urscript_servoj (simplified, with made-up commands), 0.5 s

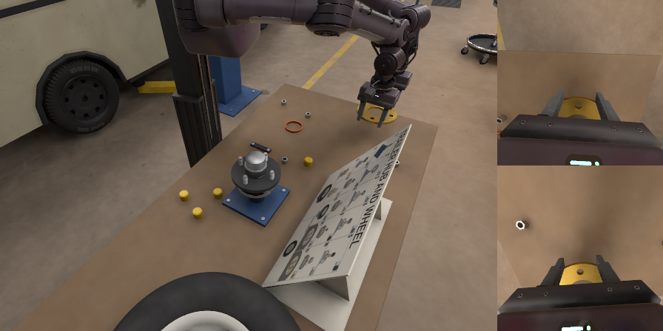R joints 91 -3 -119 58 -65 15 83, 552 13 85, 0 0 -100, -95 32 0, 61. L joints 81 18 -97 55 -77 -3 19, 596 147 85, 1 1 -100, 95 -31 1, 60. Torso joints 783. Base. Camera 427 -857 664, -25 66 -71, 95 32 -4
right: servoj([1.5849, -0.0576, -2.0759, 1.0109, -1.1370, 0.2657, 1.4546])
right: rq_move(114)
left: servoj([1.4125, 0.3202, -1.6878, 0.9680, -1.3422, -0.0476, 0.3328])
left: rq_move(115)
set_torso([0.783])
set_base([0.000, 0.000, 0.0000])

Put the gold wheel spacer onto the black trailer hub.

right: servoj([1.8226, 0.1490, -1.9700, 1.4162, -1.2406, 0.2972, 1.3891])
right: rq_move(116)
left: servoj([1.6791, 0.4662, -1.7638, 1.4749, -1.4318, 0.1021, 0.8859])
left: rq_move(117)
set_torso([0.785])
set_base([0.000, 0.000, 0.0003])
